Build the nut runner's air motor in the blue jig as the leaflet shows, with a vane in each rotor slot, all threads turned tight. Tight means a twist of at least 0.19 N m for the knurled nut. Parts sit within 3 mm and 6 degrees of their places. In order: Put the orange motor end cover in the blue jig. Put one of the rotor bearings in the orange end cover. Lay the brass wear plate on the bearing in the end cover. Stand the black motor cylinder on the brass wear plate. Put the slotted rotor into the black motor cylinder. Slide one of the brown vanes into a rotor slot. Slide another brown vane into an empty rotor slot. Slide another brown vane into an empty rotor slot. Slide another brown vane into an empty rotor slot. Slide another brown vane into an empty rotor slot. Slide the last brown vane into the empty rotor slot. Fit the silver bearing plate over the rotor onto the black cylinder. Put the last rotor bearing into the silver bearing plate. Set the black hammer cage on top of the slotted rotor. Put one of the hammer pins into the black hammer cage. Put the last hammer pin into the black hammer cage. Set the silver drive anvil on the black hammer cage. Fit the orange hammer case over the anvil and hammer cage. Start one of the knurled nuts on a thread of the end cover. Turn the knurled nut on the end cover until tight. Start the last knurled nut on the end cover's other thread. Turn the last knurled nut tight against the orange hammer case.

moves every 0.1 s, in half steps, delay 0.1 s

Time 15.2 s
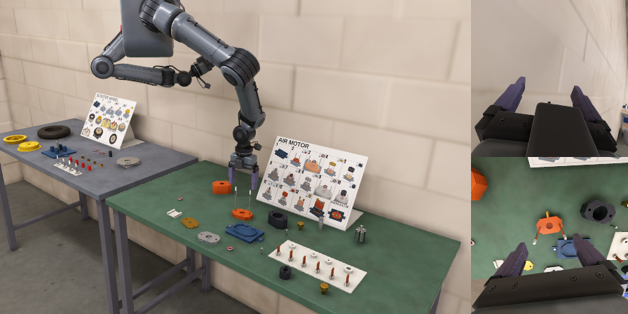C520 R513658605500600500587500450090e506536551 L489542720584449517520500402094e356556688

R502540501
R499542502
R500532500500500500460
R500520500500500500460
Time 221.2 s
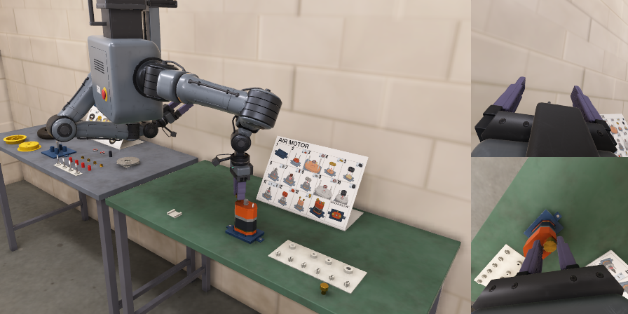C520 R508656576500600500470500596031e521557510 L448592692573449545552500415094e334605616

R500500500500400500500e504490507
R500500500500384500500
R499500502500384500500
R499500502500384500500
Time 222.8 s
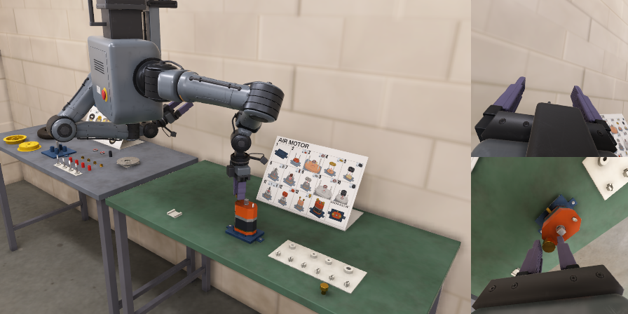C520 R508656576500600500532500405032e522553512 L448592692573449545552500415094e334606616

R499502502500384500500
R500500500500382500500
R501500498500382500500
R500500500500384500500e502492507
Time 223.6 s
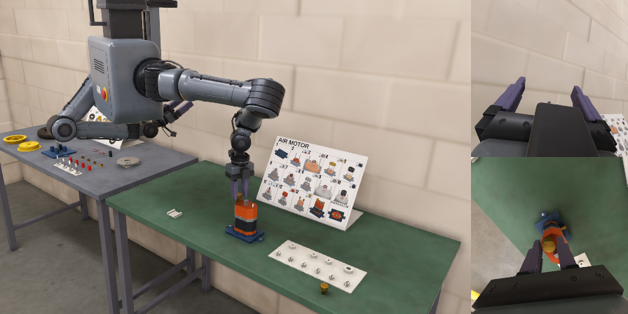C520 R508656576500600500579500561031e523551513 L448592692573449545552500415094e334605616

R500500500500392500500
R500500500500434500500
R500500500500476500500
hold
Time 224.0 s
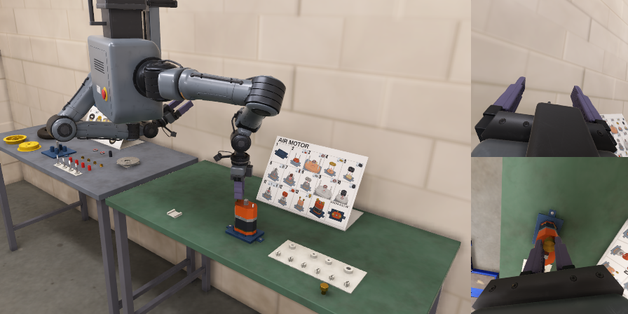C520 R508656576500600500519500598024e524549514 L448592692573449545552500415094e334605616

hold
hold
hold
R500500500500550500500e502498499
R500500500500600500500
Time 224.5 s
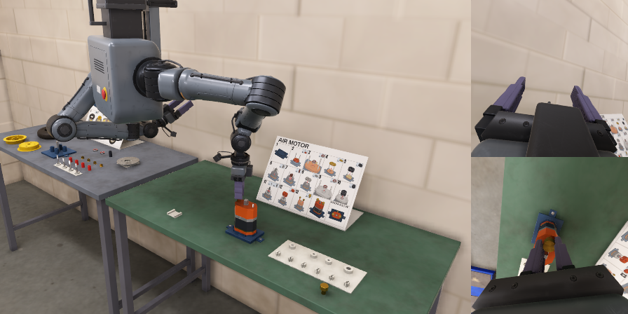C520 R509656576500600500522500598024e524549514 L448592692573449545552500415094e334605616

R500500500500616500500
R500500500500616500500
R500500500500616500500e500502500
R500500500500616500500
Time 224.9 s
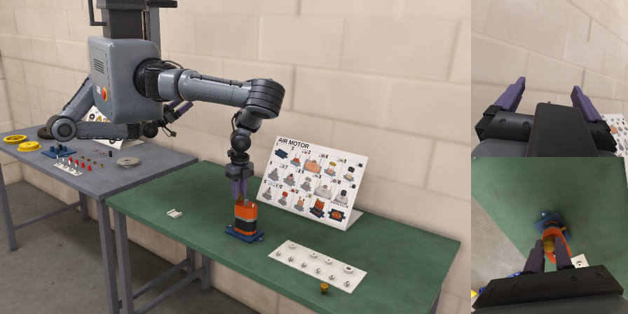C520 R508656576500600500584500555024e523551513 L448592692573449545552500415094e334605616

R500500500500616500500
R502498501500616500500
R502498501500618500500e499504498
R502498501500618500500
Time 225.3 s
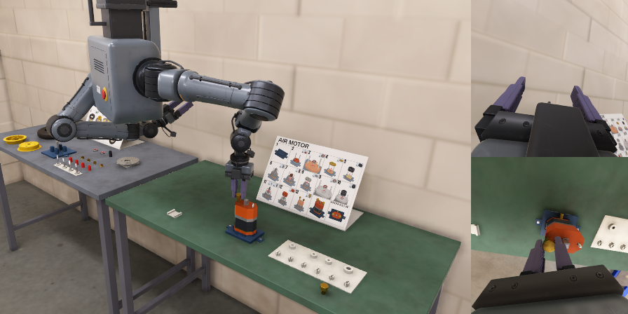C520 R508656576500600500591500459024e523552513 L448592692573449545552500415094e334605616

R502498501500616500500
R502498501501616498500e499502496
R504498501501616498500
R504498499500616500500
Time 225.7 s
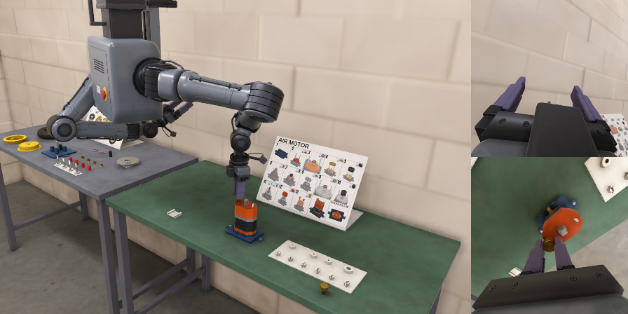C520 R508656576500600500525500403024e522553512 L448592692573449545552500415094e334605616

R504498499500616500500e497504495
R502498499501616498500
R502498499501618498500
R503498497500618500500e497502495
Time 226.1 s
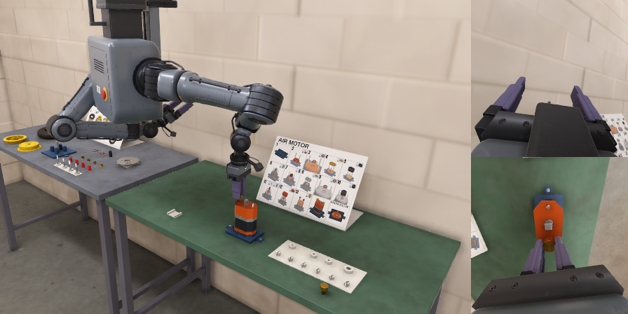C520 R508657576500600500441500420024e522555512 L448592692573449545552500415094e334605616

R503498497500616500500
R503498497500616500500
R503498497500618500500e497502497
R501498496498618499500
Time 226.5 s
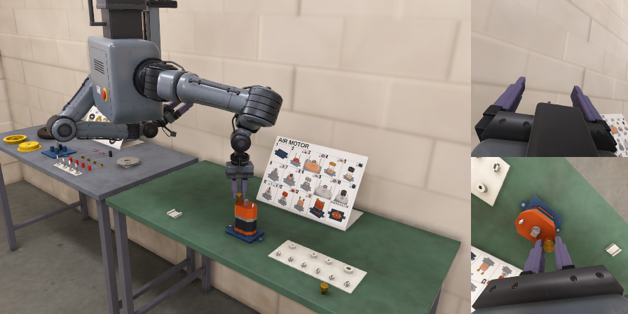C520 R508657576500600501400500495024e521556511 L448592692573449545552500415094e334605616

R501498496498618499500
R501498498500618500500
R501498498500620500500e501498498
R502498499500612500500
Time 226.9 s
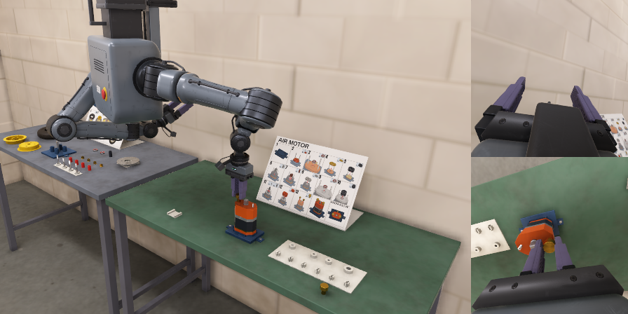C520 R508656576500600500433500575024e521557510 L448592692573449545552500415094e334605616

R504500499500570500500
hold
R502500499
hold
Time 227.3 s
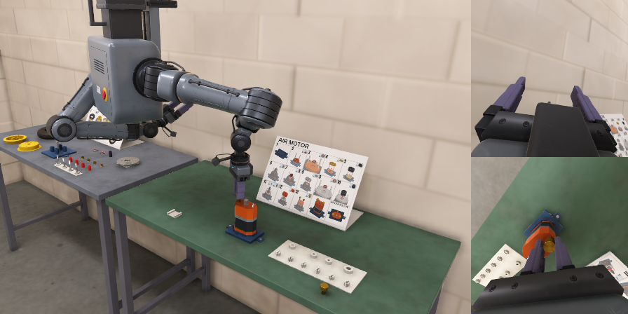C520 R508656576500600500469500595024e521557510 L448592692573449545552500415094e334605616

R502500499501502498510
R502498499501502498508
hold
hold
hold
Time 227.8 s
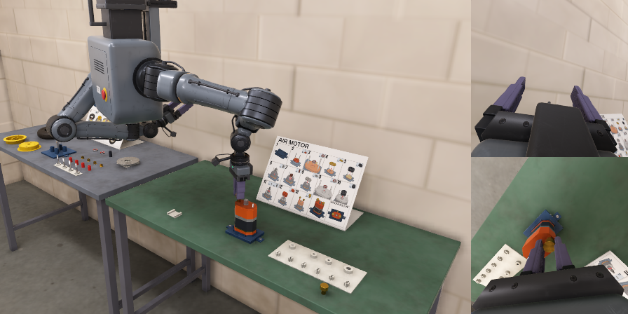C520 R508656576500600500470500595023e521557510 L448592692573449545552500415094e334605616

hold
R498500499
hold
hold
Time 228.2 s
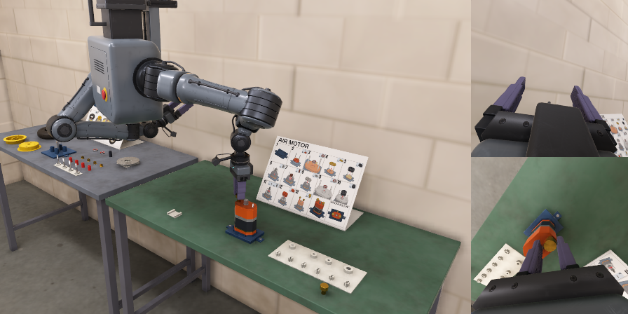C520 R509656576501600500470500595031e521557510 L448592692573449545552500415094e334605616

hold
R500500500500454500500
R500502500500406500500
R500502500500392500500e503492505
R500500500498392499500
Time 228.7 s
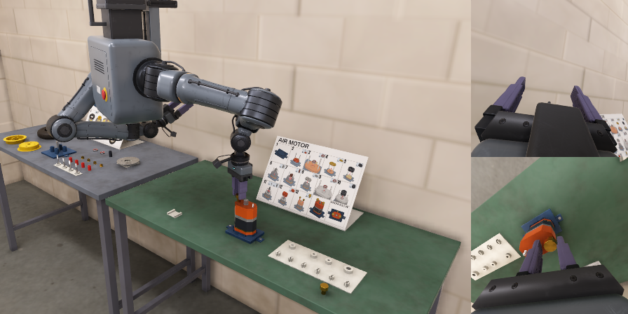C520 R508656576500600501439500579031e521557510 L448592692573449545552500415094e334605616

R499500502498390499500
R499500502500390500500
R500500500500392500500
R501500498500392500469e501492502
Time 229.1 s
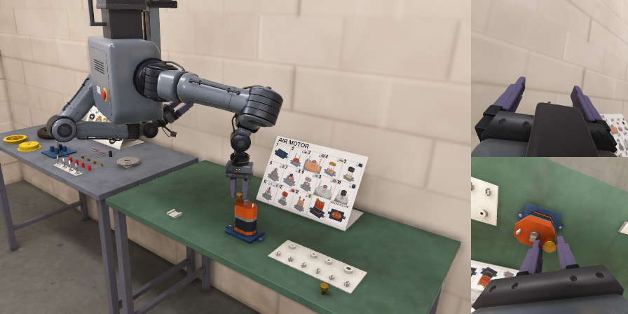C520 R508656576500600500402500518031e521556511 L448592692573449545552500415094e334606616

R500500500500392500500
R500500500500398500500
R500500500500436500500
hold
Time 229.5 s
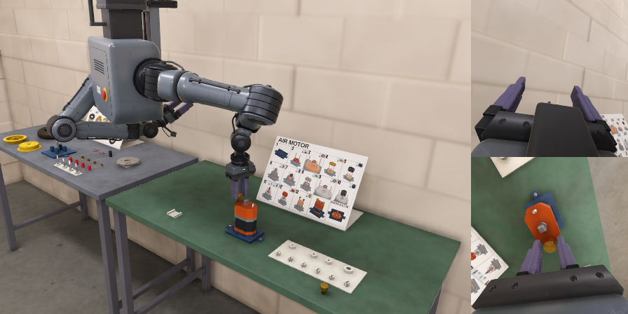C520 R508656576500600500420500440031e522555511 L448592692573449545552500415094e334606616

hold
R500500500
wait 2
R500500500500546500500
R500500500500592500500e500500500
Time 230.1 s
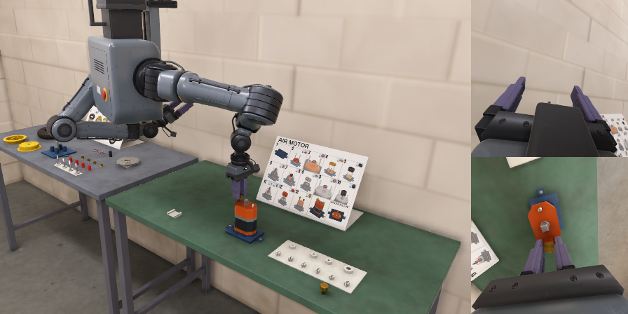C520 R508656576500600500432500427023e522555511 L448592692573449545552500415094e334606616

R500500500500608500500
R500500500500612500500
R500500500500612500500
R502500501500612500500e500502500
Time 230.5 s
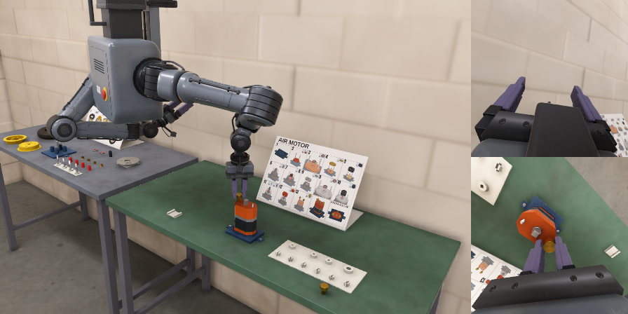C520 R508656576500600500402500482024e521556511 L448592692573449545552500415094e334605616

R502500501500612500500
R502500501500612500500
R502500499500612500500e499502498
R502502499500604500500
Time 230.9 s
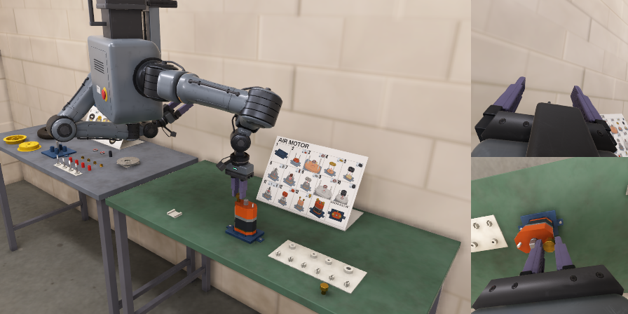C520 R508656576500600500421500561024e521557510 L448592692573449545552500415094e334605616

R502502499500566500500
hold
hold
hold
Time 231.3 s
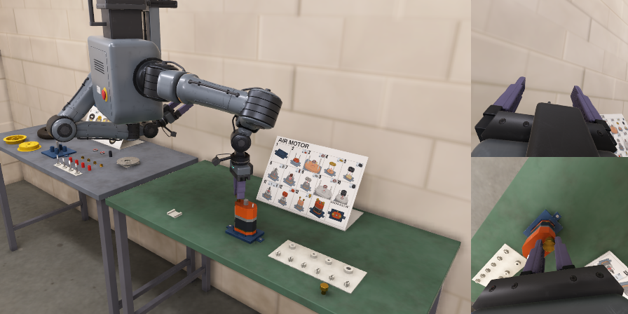C520 R508656576500600500469500595024e521557510 L448592692573449545552500415094e334605616

R501500498500502500510
R501498498500502500508
hold
hold
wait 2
